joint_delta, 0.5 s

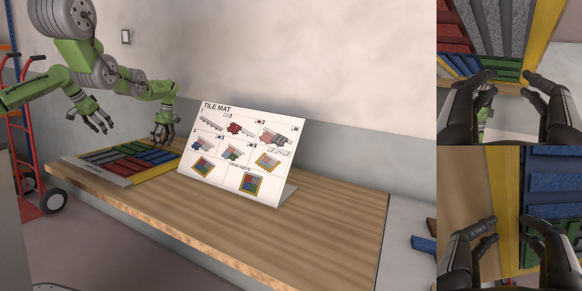R joints 3 35 29 24 43 -118 -123, 609 -212 817, -15 6 -99, -93 33 16, 38, tips 18 -27 147, 18 26 147, -18 27 147, -18 -27 147. L joints -32 -40 64 90 29 -96 -49, 442 -25 906, 46 -28 -84, 37 92 -11, 42, tips 18 29 146, 18 -28 147, -18 -29 147, -18 29 147. Torso joints 712. Base. Camera -549 -751 1227, 93 21 -31, 24 -97 6

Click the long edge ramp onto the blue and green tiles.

R497457525557460535483504t500498500i500502500m500503500r500498500 L500500500500500500500501t500500500i500500500m500500500r500500500 B500500500
